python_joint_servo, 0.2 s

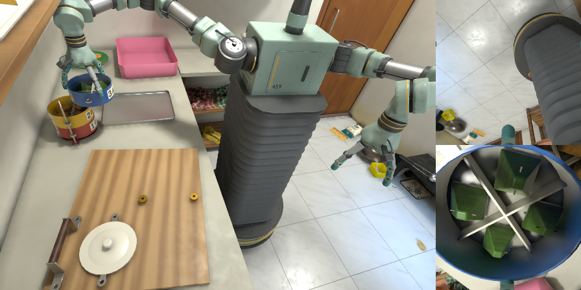R joints 62 139 -85 86 -96 94 -118, -47 -719 225, -1 1 -100, -81 -58 0, 142, tips 0 -84 144, 69 38 147, -70 38 146. L joints 101 32 -89 112 -116 114 -47, 437 114 238, 0 0 -100, 0 -100 0, 142, tips 0 82 147, 71 -41 147, -71 -41 147. Torso joints 365. Base. Camera 823 -444 732, -70 20 -69, 18 98 10
right.servo_j([1.084, 2.422, -1.490, 1.502, -1.677, 1.632, -2.057])
right.gripper.move(0.142)
right.move_thumb(0.000, -0.084, 0.144)
right.move_index(0.069, 0.038, 0.147)
right.move_middle(-0.070, 0.038, 0.146)
left.servo_j([1.766, 0.555, -1.547, 1.947, -2.026, 1.992, -0.829])
left.gripper.move(0.142)
left.move_thumb(0.000, 0.082, 0.147)
left.move_index(0.071, -0.041, 0.147)
left.move_middle(-0.071, -0.041, 0.147)
torso.move(0.365)
base.move(0.000, 0.000, 0.000)

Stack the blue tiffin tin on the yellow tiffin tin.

right.servo_j([1.053, 2.356, -1.508, 1.284, -1.643, 1.664, -2.239])
right.gripper.move(0.131)
right.move_thumb(0.000, -0.062, 0.151)
right.move_index(0.038, 0.020, 0.152)
right.move_middle(-0.038, 0.017, 0.151)
left.servo_j([1.766, 0.554, -1.548, 1.944, -2.027, 1.992, -0.830])
